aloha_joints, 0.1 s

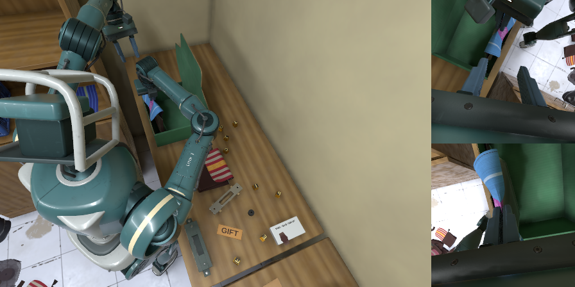R joints 99 -12 -86 69 -89 81 25, 436 193 215, 14 21 -97, 84 -54 0, 3. L joints 142 -9 134 77 45 102 31, 456 300 354, -14 -40 -90, -95 31 0, 46. Torso joints 417. Base. Camera -8 -375 965, 47 25 -85, 57 -81 8
[2.470, -0.162, 2.342, 1.347, 0.791, 1.789, 0.539, 0.42, 1.720, -0.208, -1.504, 1.212, -1.551, 1.420, 0.428, 0.03, 0.417, 0.000, 0.000, 0.000]

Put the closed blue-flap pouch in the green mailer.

[2.471, -0.162, 2.342, 1.348, 0.791, 1.788, 0.538, 0.42, 1.677, -0.189, -1.558, 1.219, -1.599, 1.375, 0.412, 0.00, 0.418, 0.000, 0.000, 0.000]
